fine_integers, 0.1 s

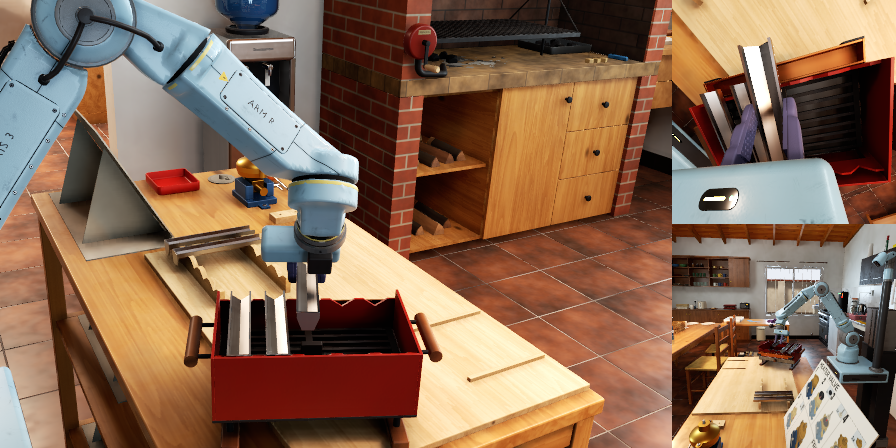R 584 22 189, 22 42 -88, 89 -45 1, 29. Base. Camera 123 -796 657, 47 79 -38, 87 -50 4
58352,2231,18877,-24016,-14819,-6141,2905,0,0,0

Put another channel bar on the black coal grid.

57807,-73,18488,-23663,-15264,-5916,26,3,5,0
